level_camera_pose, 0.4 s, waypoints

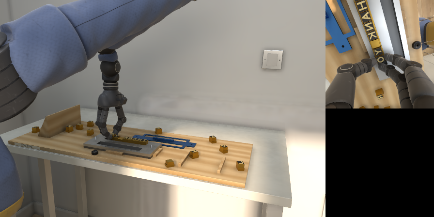R -204 392 1088, -1 100 -6, -68 -6 -73, 9, tips 0 -18 176, 15 20 178, -15 7 177. Base. Camera 447, 0 26 97, 100 -1 0
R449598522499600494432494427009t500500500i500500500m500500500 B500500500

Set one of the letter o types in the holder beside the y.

R449598522499600493432494427007t500500499i500499500
